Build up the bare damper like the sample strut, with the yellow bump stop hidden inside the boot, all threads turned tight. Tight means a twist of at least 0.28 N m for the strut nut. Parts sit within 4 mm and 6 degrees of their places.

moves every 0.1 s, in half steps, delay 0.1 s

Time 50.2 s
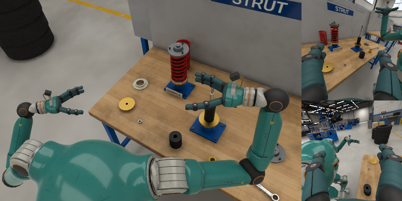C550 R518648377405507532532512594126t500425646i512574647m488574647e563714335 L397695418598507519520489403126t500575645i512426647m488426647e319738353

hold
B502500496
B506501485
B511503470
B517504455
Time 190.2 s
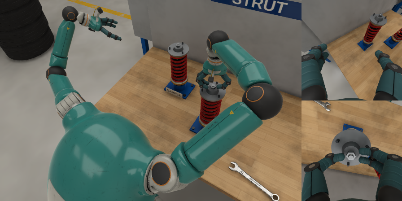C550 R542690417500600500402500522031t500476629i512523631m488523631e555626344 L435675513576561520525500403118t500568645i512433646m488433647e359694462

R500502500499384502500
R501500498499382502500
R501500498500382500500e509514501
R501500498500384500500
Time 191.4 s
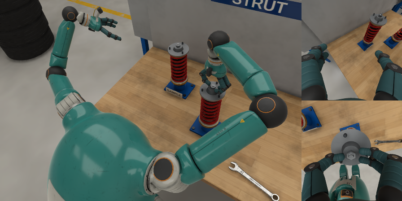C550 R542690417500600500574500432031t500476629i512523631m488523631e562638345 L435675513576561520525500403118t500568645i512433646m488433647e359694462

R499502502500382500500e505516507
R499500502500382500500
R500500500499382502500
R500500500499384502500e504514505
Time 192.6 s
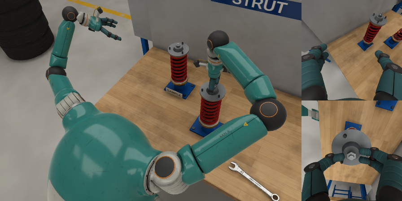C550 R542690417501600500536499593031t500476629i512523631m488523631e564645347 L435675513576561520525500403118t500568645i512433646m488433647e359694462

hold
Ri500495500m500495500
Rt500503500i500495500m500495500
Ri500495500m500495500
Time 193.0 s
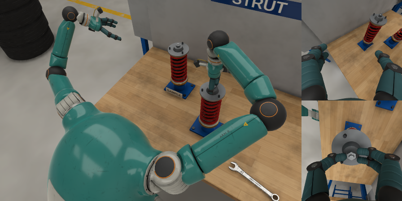C550 R542690417501600500536500593021t500480629i512518631m488518631e564645347 L435675513576561520525500403118t500568645i512433646m488433647e359694462

Rt500502500i500495500m500495500
Rt500503500i500495500m500495500
Rt500499500i500495500m500495500
Rt500498500i500495500m500499500
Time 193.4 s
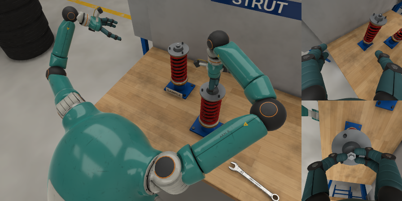C550 R542690417501600500536500593014t500482630i512513631m488513631e564645347 L435675513576561520525500403118t500568645i512433646m488433647e359694462

Rt500500499i500500499m500499499
Rt500505498i500499498m500497498
Rt500507497i500497497m500495497
R500500500500526500500i500496498
R500500500500572500500i500495498m500494497
R500500500500606500500t500505498
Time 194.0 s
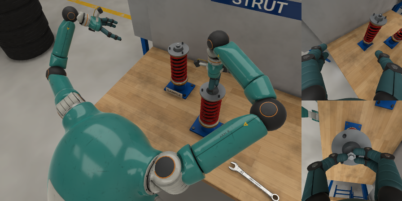C550 R542690417501600500542500591012t500483629i512511630m488512631e564645347 L435675513576561520525500403118t500568645i512433646m488433647e359694462

R500500500500616500500e495484497
R501500498500616500500t500506498i500495498m500493497
R501500498500618500500t500507497i500494498e494480494
R501500498498618499500i500494497m500492496
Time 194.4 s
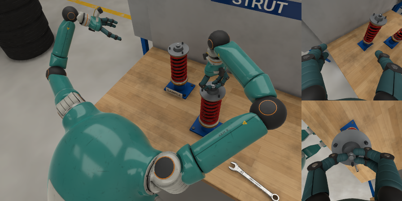C550 R542690417500600500595500531011t500483629i512511630m488512631e564643347 L435675513576561520525500403118t500568645i512433646m488433647e359694462

R499500497499618497500
R498500499499616497500
R498500499501616498500e491480495
R498500499501618498500
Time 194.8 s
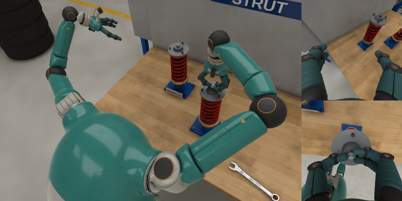C550 R542690417500600499585500447011t500483629i512511631m488512631e562639346 L435675513576561520525500403118t500568645i512433646m488433647e359694462

R498500499501618498500
R498500499500616500500e490478497
R498500499500616500500
R498500499499618497500
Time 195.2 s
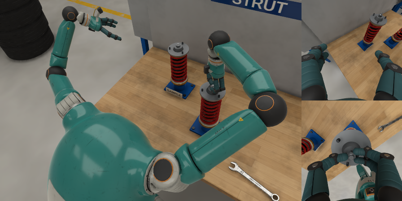C550 R542690417500600500514500401011t500483629i512511631m488512631e560635345 L435675513576561520525500403118t500568645i512433646m488433647e359694462

R498500499499618497500
R498500499501616498500
R500500500501616498500e488478497
R499500502499618497500
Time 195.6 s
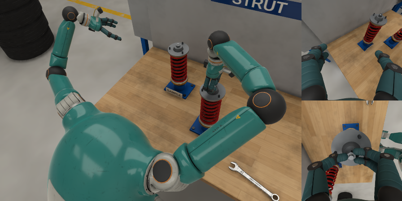C550 R542690417500600500433500426011t500483629i512511631m488512631e559632344 L435675513576561520525500403118t500568645i512433646m488433647e359694462

R499500502499618497500
R500500500501616498500e485478498
R500500500501616498500
R500500500500618500500
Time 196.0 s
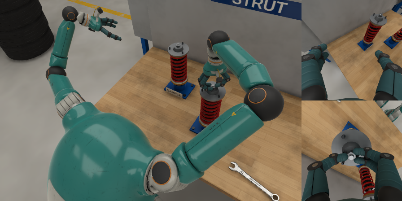C550 R542690417500600500400500503011t500483629i512511631m488512631e556627344 L435675513576562520525500403118t500568645i512433646m488433647e359694462

R502500501500618500500
R500500500499592497500e483478502
R500500500499544497500
R500500500500512500500
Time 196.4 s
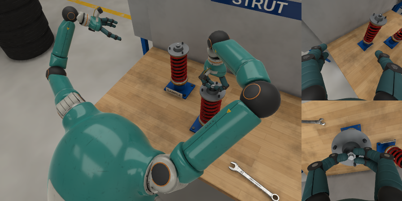C550 R542690417500600500433500574011t500483629i512511631m488512631e552622344 L435675513576561520525500403118t500568645i512433646m488433647e359694462

Rt500505498i500496498m500494497
hold
Rt500502499i500498499m500497498
Rt500500499i500499500m500499500
Rt500499500i500502500m500502500
Rt500497500i500503500m500503500
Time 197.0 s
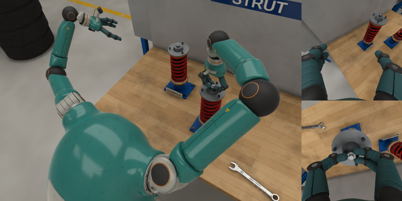C550 R542690417500600500437500578012t500482629i512511631m488512631e552622344 L435675513576561520525500403118t500568645i512433646m488433647e359694462

Rt500496500i500504500m500504500
Rt500493500i500511499m500510499
Rt500495500i500510500
hold
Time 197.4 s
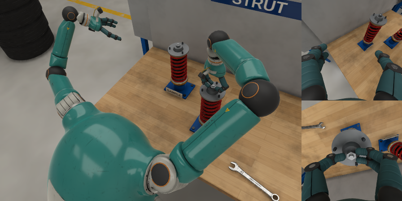C550 R542690417500600500437500578025t500477629i512518630m488519631e552622344 L435675513576561520525500403118t500568645i512433646m488433647e359694462

Ri500503500
hold
Rt500501500
hold
R500500500500474500500
R500500500499428502500
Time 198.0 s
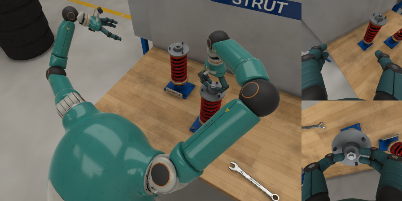C550 R542690417500600500437500578030t500476629i512523631m488523630e552622344 L435675513576561520525500403118t500568645i512433646m488433647e359694462

R501502498499394502500
R501500498499384502500e514520499
R500500500501382503500
R500500500501382503500
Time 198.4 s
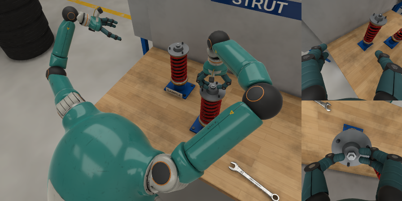C550 R542690417500600499402500521030t500476629i512523631m488523630e555626344 L435675513576562520525500403118t500568645i512433646m488433647e359694462

R501500498502382501500
R501500498500382500500e509514501
R500500500500384500500
R500500500499384502500
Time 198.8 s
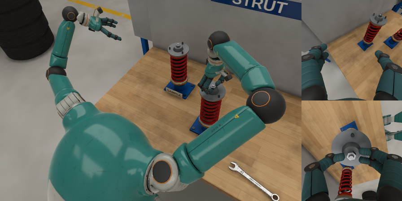C550 R542690417500600500422500438030t500476629i512523631m488523630e558630344 L435675513576561520525500403118t500568645i512433646m488433647e359694462

R501502498499382502500
R502500501499382502500e508516502
R500500500501382503500
R500500500501382503500
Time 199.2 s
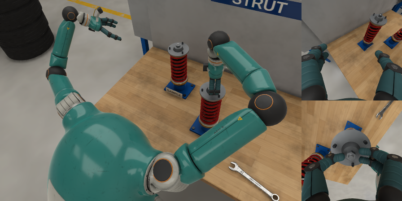C550 R542690417500600499497499400030t500476629i512523631m488523630e560635345 L435675513576561520525500403118t500568645i512433646m488433647e359694462

R502502501499384502500e507516504
R502500501500384500500
R499498502502382501500
R500500500501382503500e506516506
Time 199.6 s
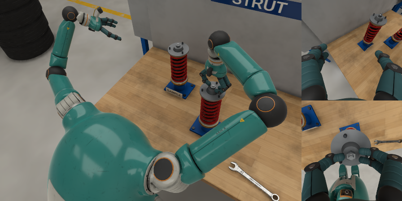C550 R542690417500600499575500433030t500476629i512523631m488523630e562638346 L435675513576561520525500403118t500568645i512433646m488433647e359694462

R500500500499382502500
R499502502499382502500
R499500502499382502500e504514505
R500500500501384503500
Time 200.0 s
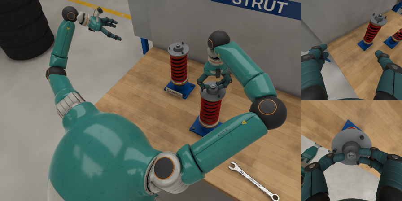C550 R542690417500600499599500515030t500476629i512523631m488523630e563642347 L435675513576561520525500403118t500568645i512433646m488433647e359694462

R500500500501384503500
R500502500500382500500e504516505
R499500502500408500500
R497500501500454500500
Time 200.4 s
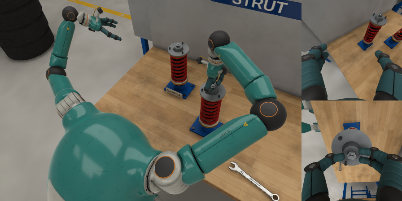C550 R542690417500600500552500585030t500476629i512523631m488523630e564646347 L435675513576562520525500403118t500568645i512433646m488433647e359694462

hold
R500500500
hold
Rt500505500i500495500m500495500
hold
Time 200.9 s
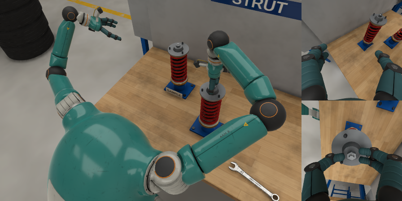C550 R542690417500600500534500594030t500476629i512523631m488523630e565646348 L435675513576561520525500403118t500568645i512433646m488433647e359694462

Ri500495500m500495500
Rt500503500i500495500m500495500
Ri500495500m500495500
Rt500502500i500495500m500495500
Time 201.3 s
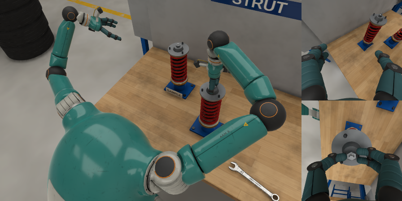C550 R542690417500600500534500594019t500481629i512517631m488518630e565646348 L435675513576561520525500403118t500568645i512433646m488433647e359694462

Rt500498500i500495500m500495500
Ri500495500m500495500
Ri500495500m500499500
Rt500504499i500499499m500499499
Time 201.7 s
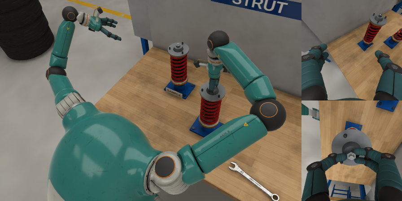C550 R542690417500600500534500594015t500481630i512512631m488513631e565646348 L435675513576561520525500403118t500568645i512433646m488433647e359694462

Rt500507497i500497497m500497497
Rt500509496i500496496m500495497
R500500500500526500500t500506497i500496497
R500500500500572500500t500505498i500495498m500495498e498490496
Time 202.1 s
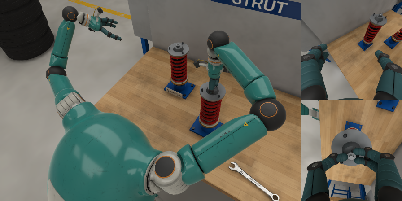C550 R542690417500600500534500594012t500483629i512511630m488512630e565646348 L435675513576561520525500403118t500568645i512433646m488433647e359694462

R500500500500606500500
R500500500500616500500e496482491
R500500500501618498500t500506497i500494497m500494497
R500500500501618498500t500507497m500493497
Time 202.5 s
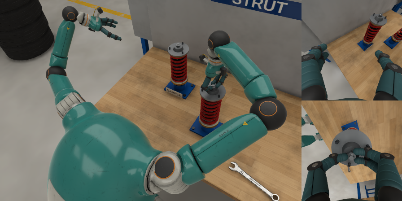C550 R542690417499600500585501552011t500483629i512511630m488512630e564644347 L435675513576561520525500403118t500568645i512433646m488433647e359694462

R500500500500618500500e494484499
R500500500500618500500t500507497i500493497m500492497
R500500500498618499500
R500500500498618499500e492482498
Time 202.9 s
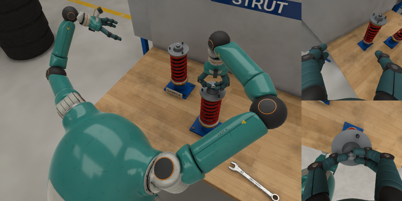C550 R542690417499600500595501468011t500484629i512511631m488512631e563640346 L435675513576561520525500403118t500568645i512433646m488433647e359694462

R500500500499618497500
R500500500501618498500
R502500501501616498500e491480495
R502500501500616500500
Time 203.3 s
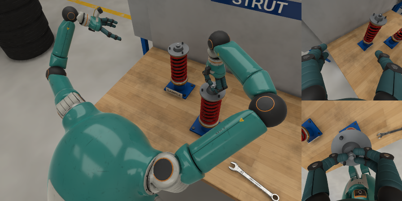C550 R542690417500600500536500407011t500484629i512511631m488512631e561637345 L435675513576561520525500403118t500568645i512433646m488433647e359694462

R502500501498618499500
R502500501499618497500e489480498
R502500501499618497500
R502500501501618498500
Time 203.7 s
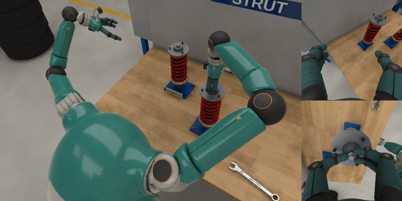C550 R542690417499600500452499412011t500484629i512511631m488512631e559633345 L435675513576561520525500403118t500568645i512433646m488433647e359694462

R502500501501618498500e486478496
R502500501501618498500
R502500501498618499500
R502500501498618499500i500493496m500491495
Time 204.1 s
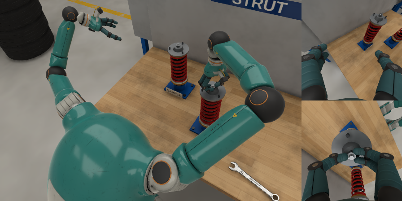C550 R542690417500600500402500481011t500484629i512511631m488513631e557628344 L435675513576561520525500403118t500568645i512433646m488433647e359694462

R502500501499618497500e482474499
R502500501501618498500
R502500501501592498500
R503500502500546500500
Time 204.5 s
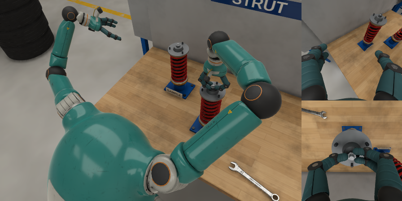C550 R542690417500600500422500563011t500484629i512510631m488513631e553624344 L435675513576561520525500403118t500568645i512433646m488433647e359694462

hold
hold
Rt500505498i500497498m500492496
Rt500502499i500499499m500497498
Rt500499500i500501500m500501500
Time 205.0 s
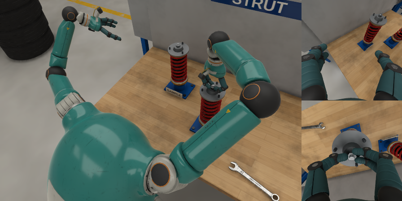C550 R541690417499600500437500577011t500483629i512509631m488514632e553623344 L435675512576561520525500403118t500568645i512433646m488433647e359694462

Rt500498500i500502500m500502500
Rt500496500i500504500m500504500
R505502503500500500500t500495500i500505500m500505500
Rt500492501i500515500m500508500
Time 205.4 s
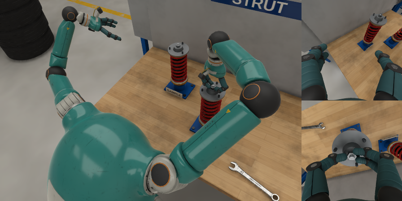C550 R541690417499600500437500578016t500480629i512511630m488516632e553623344 L435675512576561520525500403118t500568645i512433646m488433647e359694462

Rt500496500i500516500m500506499
Ri500512500
Ri500503500
Ri500498500
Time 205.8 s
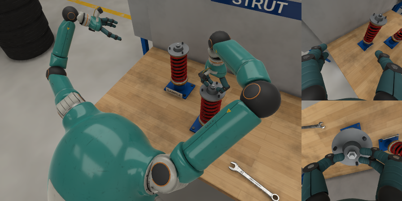C550 R542690417499600500437500578032t500475629i512526630m488523631e553623344 L435675513576561520525500403118t500568645i512433646m488433647e359694462

hold
R500500500500494500500
R499500502500460500500
R499500502500426500500
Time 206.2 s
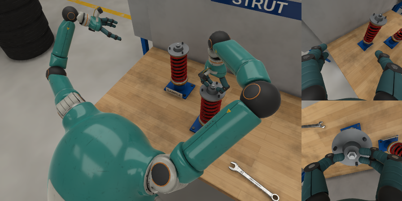C550 R542690417500600500433500574031t500475629i512523630m488523631e553623344 L435675513576561520525500403118t500568645i512433646m488433647e359694462

R501498503500410500500e510514503
R501498503499406502500
R498498503499406502500
R498500503500412500500
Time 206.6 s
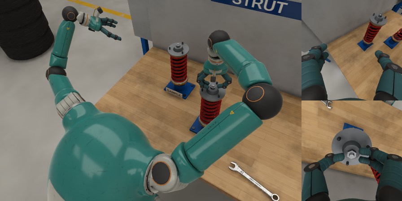C550 R542690418499600499401500517031t500475629i512523630m488523631e555626345 L435675513576561520525500403118t500568645i512433646m488433647e359694462

R499500502502444501500
hold
hold
R497500501500500500500
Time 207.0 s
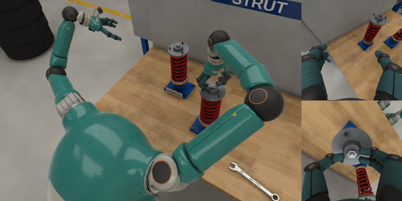C550 R542690418499600500401499483031t500475629i512523630m488523631e557629345 L435675513576561520525500403118t500568645i512433646m488433647e359694462

hold
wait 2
R499500502
hold
hold
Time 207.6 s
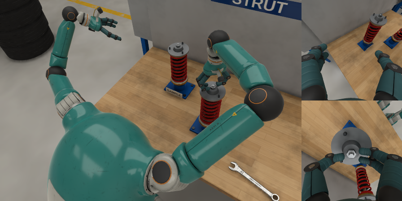C550 R542690418499600500401499483031t500475629i512523630m488523631e557629345 L435675513576561520525500403118t500568645i512433646m488433647e359694462

hold
R499500497500476500500e498498499
R499500497498450499500
R498500496498440499500
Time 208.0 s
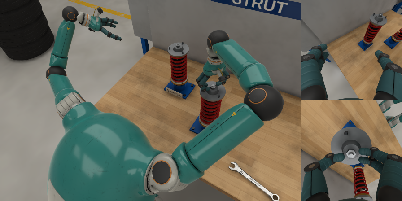C550 R541690418500600500404500471031t500475629i512523630m488523631e556629345 L435675513576561520525500403118t500568645i512433646m488433647e359694462

R498500499500444500500
R501502498500466500500
hold
R498500499
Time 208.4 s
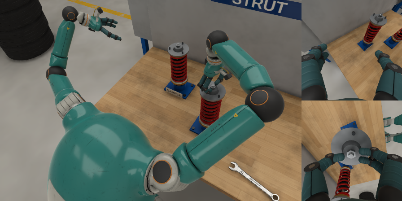C550 R541690418500600499418500442031t500475629i512523630m488523631e558630345 L435675513576561520525500403118t500568645i512433646m488433647e359694462

hold
Rt500504500i500496500m500495499
Rt500505500i500495500
Ri500495500m500495500
Rt500503500i500495500m500495500
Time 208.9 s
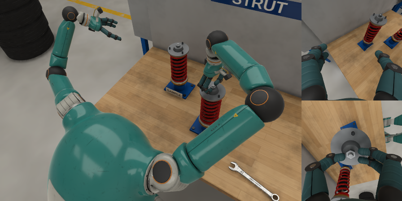C550 R541690418500600499418500442025t500478629i512520630m488520630e558630345 L435675513576561520525500403118t500568645i512433646m488433647e359694462

Rt500502500i500495500m500495500
Rt500503500i500495500m500495500
Rt500498500i500495500m500495500
R500500500i500495500m500495500
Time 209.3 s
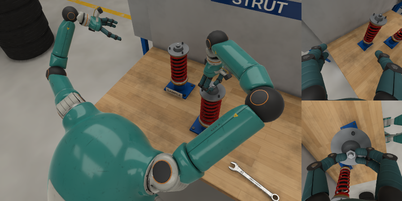C550 R541690418500600499418500443016t500481630i512515630m488514630e558630345 L435675513576561520525500403118t500568645i512433646m488433647e359694462

Ri500501500m500495500
Ri500501500m500495500
Rm500495500
Rt500503500i500499500m500498500
